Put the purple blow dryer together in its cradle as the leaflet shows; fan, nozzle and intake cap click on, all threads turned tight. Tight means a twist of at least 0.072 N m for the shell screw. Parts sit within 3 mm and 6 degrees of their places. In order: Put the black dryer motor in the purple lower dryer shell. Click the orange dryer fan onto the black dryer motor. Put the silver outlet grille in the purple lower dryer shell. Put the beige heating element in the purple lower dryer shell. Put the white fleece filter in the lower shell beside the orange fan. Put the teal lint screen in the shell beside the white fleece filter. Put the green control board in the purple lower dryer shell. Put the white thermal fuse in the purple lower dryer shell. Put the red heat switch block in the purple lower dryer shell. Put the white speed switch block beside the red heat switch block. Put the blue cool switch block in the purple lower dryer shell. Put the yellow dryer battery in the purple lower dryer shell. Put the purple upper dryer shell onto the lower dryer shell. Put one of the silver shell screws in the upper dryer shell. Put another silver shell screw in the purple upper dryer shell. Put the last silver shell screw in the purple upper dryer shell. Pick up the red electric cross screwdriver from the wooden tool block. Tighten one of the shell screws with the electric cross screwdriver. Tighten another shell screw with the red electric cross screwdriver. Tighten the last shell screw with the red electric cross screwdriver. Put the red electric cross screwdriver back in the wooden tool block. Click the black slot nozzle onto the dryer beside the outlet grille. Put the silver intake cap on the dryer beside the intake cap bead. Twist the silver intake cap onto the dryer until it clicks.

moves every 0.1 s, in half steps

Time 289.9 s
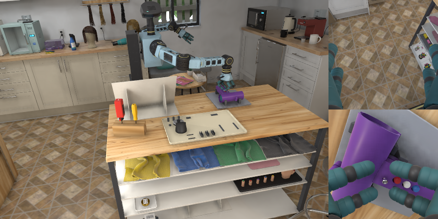C527 R597670647501600498440502580015t519484610i519515609m481515609r481485609e523610634 L556617833579561489487500401112t519566631i519434631m481434631r481566631e444598871

R396470397501550509500t500502499
R379480386502558510500
R372490386503562512500
R367496388503562512500
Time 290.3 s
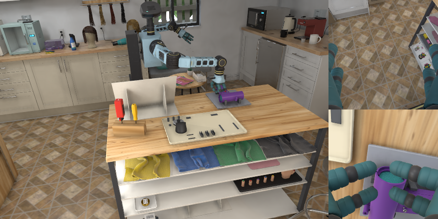C527 R579667629496600500467499594013t519485609i519515609m481515609r481485609e507604624 L555616833579561489487500401112t519566631i519434631m481434631r481566631e444598871

R363500392503562512500
R357504396502564512500e392458478
R352506403502564512500e394456488
R347510414503564512500e398458496
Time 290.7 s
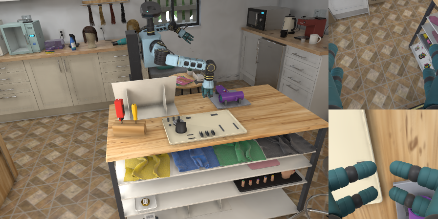C527 R556668613491599503501497600013t519485609i519515609m481515609r481485609e490597620 L555616833579561489487500401112t519566631i519434631m481434631r481566631e444598871

R341512424503564512500e396458504
R339514434503564512500
R335516444502564512500
R332516451502562512500
